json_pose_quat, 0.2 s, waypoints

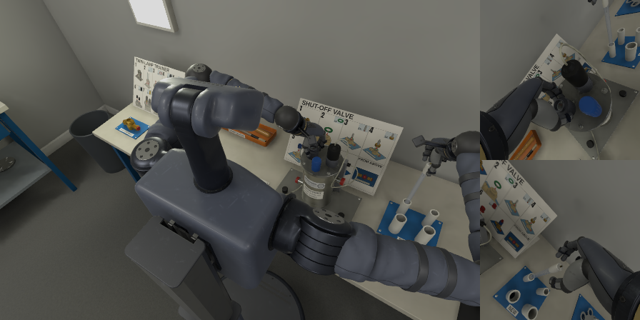R 563 -402 301, 0 0 -100, 98 21 0, 44, tips 15 17 124, 24 76 125, 7 76 125, -10 40 66, -21 39 59. L 491 -51 275, 0 0 -100, -88 47 0, 32, tips 23 -23 124, 23 -71 125, 6 -69 125, -10 -43 56, -22 -41 51. Base. Camera -184 -274 1034, 51 43 -75, 53 -84 -12
{"right": {"position": [0.563, -0.402, 0.301], "rotation": [0.002, -0.628, -0.778, 0.001], "gripper": 0.044, "thumb": [0.015, 0.017, 0.124], "index": [0.024, 0.076, 0.125], "middle": [0.007, 0.076, 0.125], "ring": [-0.010, 0.040, 0.066], "little": [-0.021, 0.039, 0.059]}, "left": {"position": [0.491, -0.051, 0.275], "rotation": [0.000, -0.513, 0.858, -0.001], "gripper": 0.032, "thumb": [0.023, -0.023, 0.124], "index": [0.023, -0.071, 0.125], "middle": [0.006, -0.069, 0.125], "ring": [-0.010, -0.043, 0.056], "little": [-0.022, -0.041, 0.051]}, "base": [0.000, 0.000, 0.000]}

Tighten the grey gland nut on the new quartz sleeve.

{"right": {"position": [0.563, -0.404, 0.301], "rotation": [0.002, -0.628, -0.778, 0.000], "thumb": [0.015, 0.016, 0.124], "ring": [-0.010, 0.040, 0.065], "little": [-0.021, 0.040, 0.059]}, "left": {"position": [0.490, -0.053, 0.276], "rotation": [0.000, -0.503, 0.864, -0.003], "gripper": 0.017, "thumb": [0.013, -0.062, 0.108], "index": [0.021, -0.051, 0.119], "middle": [0.006, -0.051, 0.118], "ring": [-0.011, -0.043, 0.056], "little": [-0.021, -0.041, 0.052]}}
